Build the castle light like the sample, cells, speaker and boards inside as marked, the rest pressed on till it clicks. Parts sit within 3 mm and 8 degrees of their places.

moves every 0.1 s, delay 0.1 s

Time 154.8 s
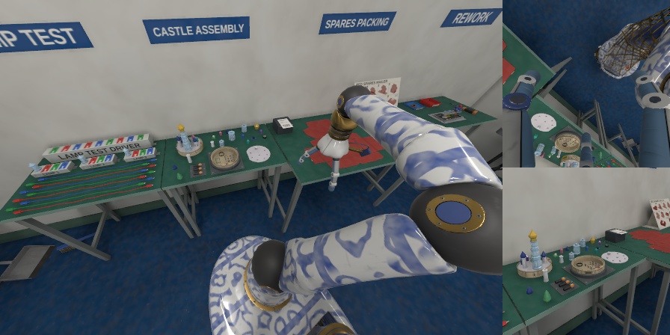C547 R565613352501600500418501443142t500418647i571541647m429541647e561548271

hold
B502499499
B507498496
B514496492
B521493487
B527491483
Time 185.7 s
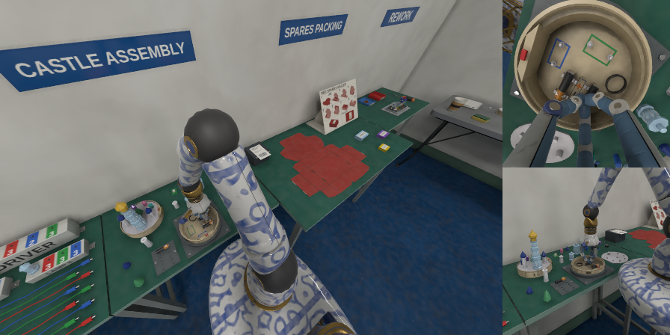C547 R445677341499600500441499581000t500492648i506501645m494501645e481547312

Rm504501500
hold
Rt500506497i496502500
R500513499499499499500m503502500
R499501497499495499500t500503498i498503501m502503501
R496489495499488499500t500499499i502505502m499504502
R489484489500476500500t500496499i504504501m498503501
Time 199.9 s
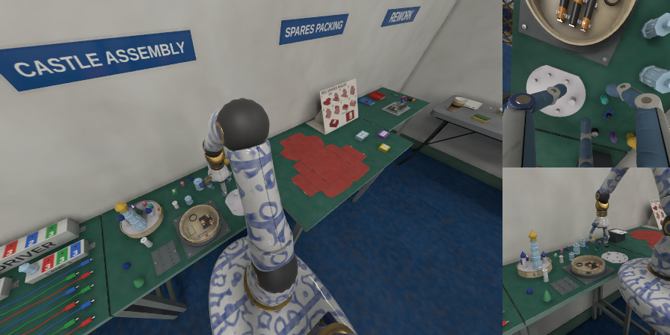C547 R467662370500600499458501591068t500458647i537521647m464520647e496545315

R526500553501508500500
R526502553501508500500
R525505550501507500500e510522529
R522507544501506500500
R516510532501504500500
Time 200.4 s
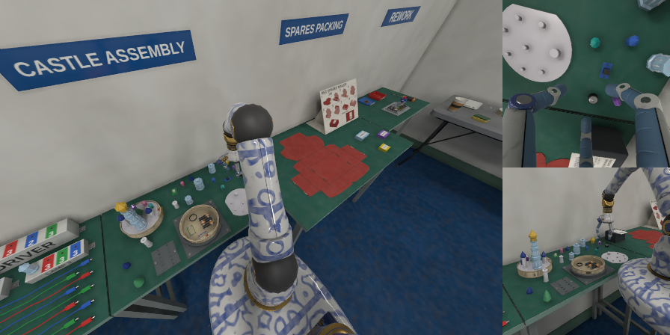C547 R481663399500600499471502596066t500459647i536521647m464520647e499555332

R509511519501502500500
R504506508
hold
R499500499
hold
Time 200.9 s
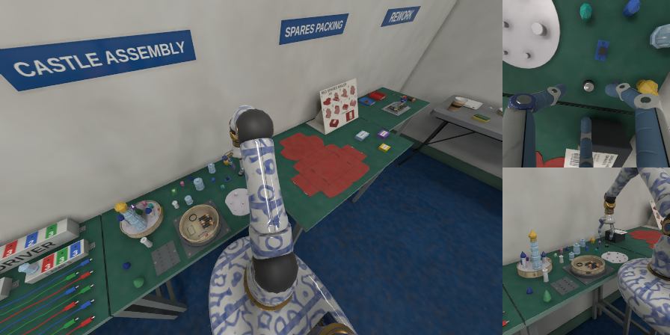C547 R485666406500600499474501597066t500459647i536521647m464520647e501562338

hold
hold
R500506499
R501513498
R501519498
R501523498501500500500
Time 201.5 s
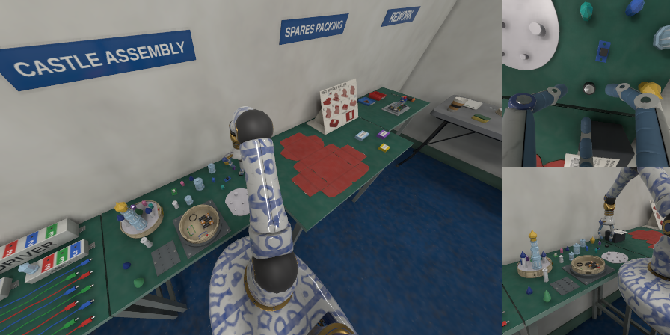C547 R485670406500600499474501597066t500459647i536521647m464520647e501563340

R500523498
R500520499
R500515500
R500510500
R500505500
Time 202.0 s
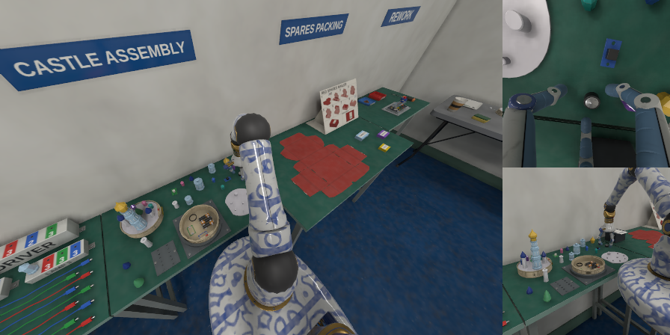C547 R486680405500600500474500597066t500459647i536520647m464520647e500567342

hold
hold
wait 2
Ri496498502m504498502
hold
Ri496498501
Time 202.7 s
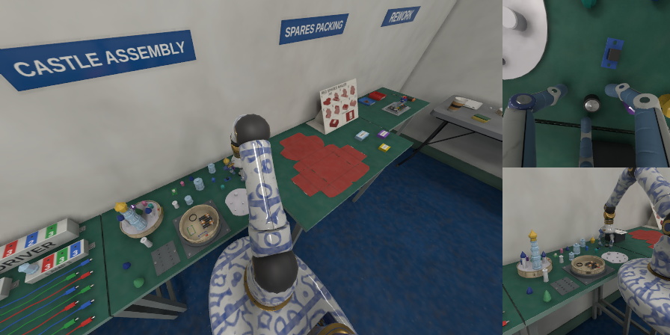C547 R486682405500600500474500597064t500459647i534520648m465520648e500568343

Ri494496500m506497500
Ri493496500m507496500
Ri493496500m507496500
Ri493496499m507496499
Ri493496499m507496499
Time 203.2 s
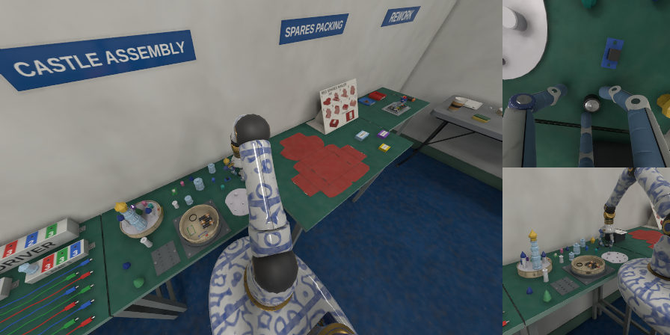C547 R486682405500600500474500597051t500459647i526515648m474515648e500568343

Ri493496499m507496499
Ri493496499m507496499
hold
Ri493497498m508496498
Ri491496497m509496497
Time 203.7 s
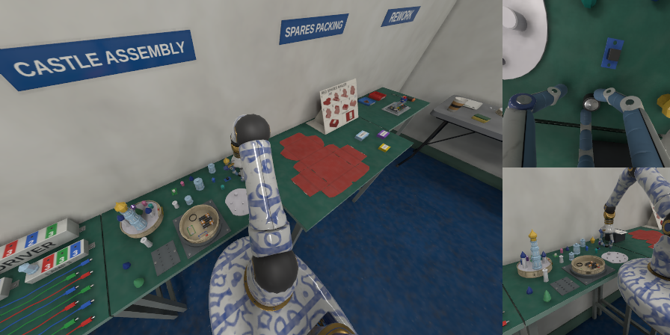C547 R486682405500600500474500597041t500459647i520510648m480511648e500568343

Ri490497496m510497496
R500498500500501501500i489498496m511498496
R498492497500504501500i488500496m512500496
R494485492500508500500i487501496m513501496
R484481481500518500500
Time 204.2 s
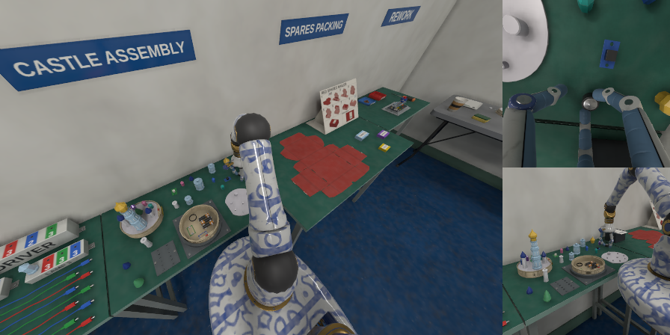C547 R484678403500600500480500598039t500459647i519510648m481509647e499565341

R474481470500528500500
R469484464499535500500
R468488462499539500500
R469491464499541500500
R470493465499541500500
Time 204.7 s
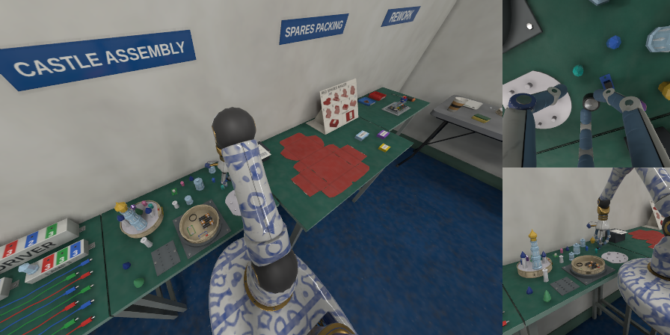C547 R470671387499600501538499592040t500459647i519511648m481510648e490555328

R471494467499540500500
R471494467499541500500
R471495467499542500500
R471495467499541500500
R471496465499541500500
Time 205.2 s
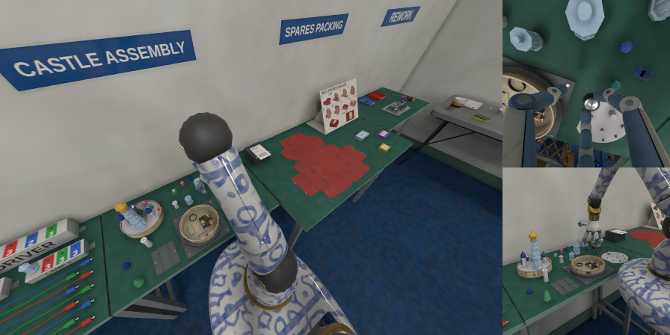C547 R453667368499600501593500538040t500459647i519511648m481510648e478550313

R469497464499541500500
R467497462499540500500
R466498460499538500500
R470503465499531500500
R476509472499523500500
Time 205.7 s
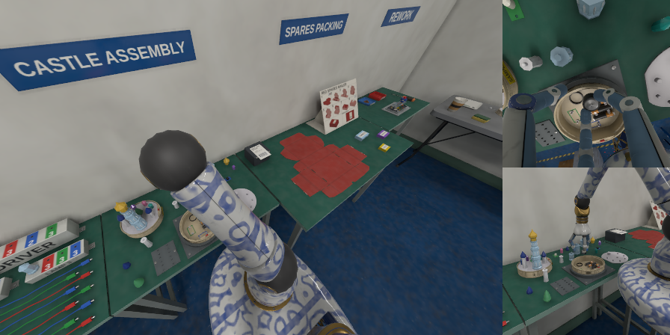C547 R435666348499600501594501465040t500459647i519511648m481510648e469548297

R486514485499513500500
R496516495
R500510500500500500500
hold
R500500500
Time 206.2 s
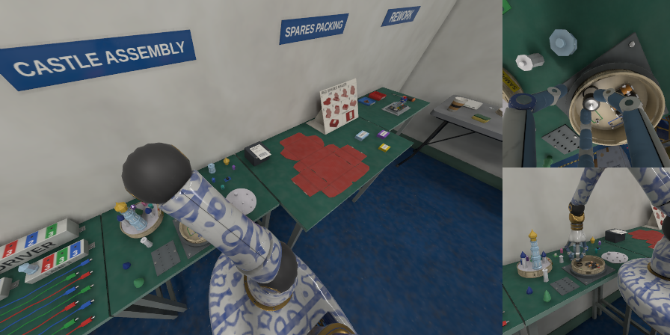C547 R430672342500600500587500450040t500459647i519511648m481510648e463552293

hold
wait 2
R502505499507500501500
R503511498513501501500
R502511497512500501500
R500509498508500501500
